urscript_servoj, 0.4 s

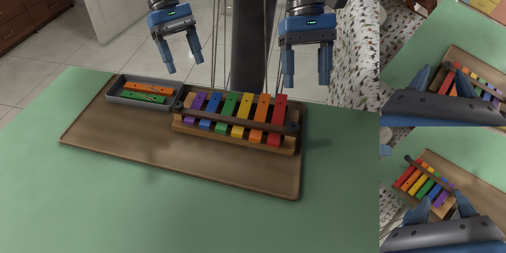R joints 10 -17 130 25 -84 139, 424 -178 167, 50 35 -79, 57 -82 0, 61. L joints -31 -5 119 -23 -85 -143, 478 80 167, 59 10 -80, 17 -98 0, 61. Torso joints 731. Base. Camera 938 -67 515, -67 -15 -73, -14 99 -8
servoj([0.1686, -0.3020, 2.2620, 0.4428, -1.4703, 2.4264]) # right
rq_move(91) # right
servoj([-0.5368, -0.0893, 2.0768, -0.4040, -1.4781, -2.4968]) # left
rq_move(91) # left
set_torso([0.731])
set_base([0.000, 0.000, 0.0000])

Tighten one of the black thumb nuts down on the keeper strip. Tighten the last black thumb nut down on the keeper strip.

halt
